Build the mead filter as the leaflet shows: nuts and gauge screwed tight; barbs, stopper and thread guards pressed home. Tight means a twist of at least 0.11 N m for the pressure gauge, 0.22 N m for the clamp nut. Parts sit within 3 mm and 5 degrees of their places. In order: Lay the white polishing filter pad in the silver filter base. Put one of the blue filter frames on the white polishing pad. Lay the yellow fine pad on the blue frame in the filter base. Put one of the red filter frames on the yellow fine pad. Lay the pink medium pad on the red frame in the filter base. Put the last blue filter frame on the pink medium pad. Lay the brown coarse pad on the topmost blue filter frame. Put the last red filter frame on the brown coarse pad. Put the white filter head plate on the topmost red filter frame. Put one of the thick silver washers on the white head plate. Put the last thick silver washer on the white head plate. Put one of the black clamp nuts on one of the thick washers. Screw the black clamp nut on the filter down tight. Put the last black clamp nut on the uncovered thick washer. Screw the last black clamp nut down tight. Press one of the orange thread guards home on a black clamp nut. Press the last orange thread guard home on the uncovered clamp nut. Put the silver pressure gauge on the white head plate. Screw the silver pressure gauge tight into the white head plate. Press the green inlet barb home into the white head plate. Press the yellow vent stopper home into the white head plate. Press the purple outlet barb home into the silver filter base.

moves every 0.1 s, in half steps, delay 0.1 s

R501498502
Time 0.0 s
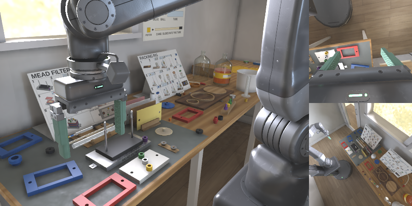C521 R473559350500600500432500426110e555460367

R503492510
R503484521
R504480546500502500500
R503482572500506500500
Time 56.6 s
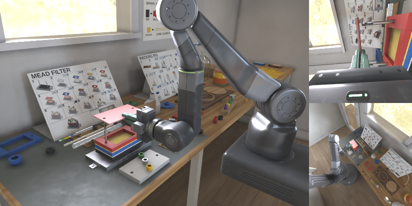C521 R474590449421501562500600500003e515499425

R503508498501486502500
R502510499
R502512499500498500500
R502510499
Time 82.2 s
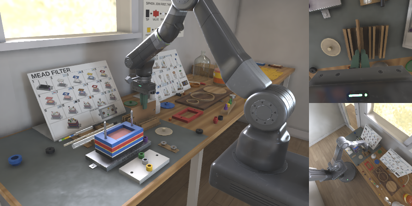C521 R489609517500600500427500568003e529486463

hold
R502484499
R502466499
R501446495503498501500
R500434484508492498500
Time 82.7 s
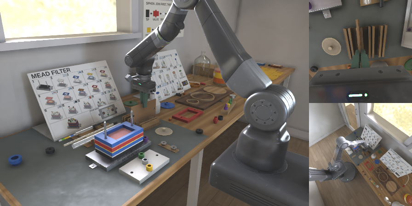C521 R489605517500600500427500568003e532483461

R500430461515470482500
R501436442523450464500
R502450436531436447500
R503460442540428437500
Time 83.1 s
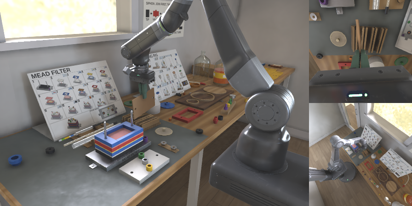C521 R489591508516598515412507547003e532477447

R503466450544426433500
R500468453544428433500
R495468456546430432500
R493470456548430432500
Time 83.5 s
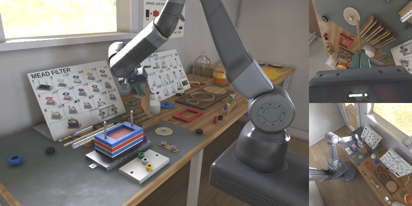C521 R489584497539571558411544506003e523479432

R489472453549428434500
R485474451549426437500
R480476447549424441500
R476478440548422444500
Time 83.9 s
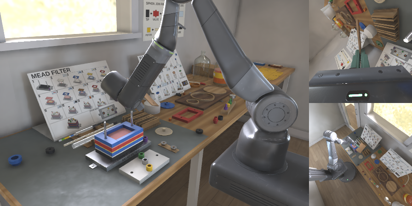C521 R486578486521527594444582489003e515484422

R473484430546418448500
R471492419543412454500
R469504407535408465500
R470518397526410473500
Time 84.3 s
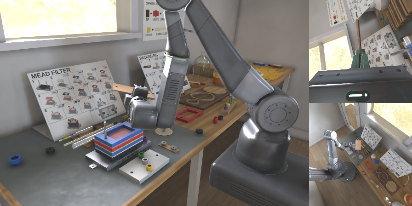C521 R480576470464497593483599497003e510489422

R476538403514426480500
R481556421504444486500
R488556452500468488500
R495542480499486491500
